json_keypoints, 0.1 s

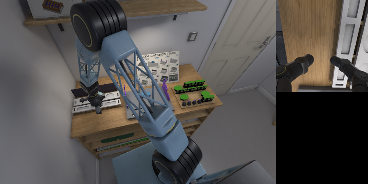R 605 242 961, 2 -1 -100, 98 -17 2, 38, tips 0 -31 175, 30 125 157, 0 30 178, -30 124 157. Base. Camera 11 174 1780, 59 -25 -77, -38 -92 0
{"arm": {"points": [602.2, 242.6, 1081.2, 576.1, 246.7, 960.6, 633.2, 236.6, 961.9], "thumb": [0.0, -31.4, 175.3], "index": [30.3, 124.5, 156.9], "middle": [0.0, 29.8, 177.8], "ring": [-30.3, 124.1, 157.4]}, "base": [0.0, 0.0, 0.000]}

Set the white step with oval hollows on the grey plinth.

{"arm": {"points": [604.9, 273.4, 1060.0, 579.6, 278.1, 939.3, 636.4, 268.1, 940.8], "thumb": [0.0, -31.2, 175.2], "index": [30.3, 124.6, 156.8], "middle": [0.0, 30.6, 177.7], "ring": [-30.3, 124.3, 157.2]}}
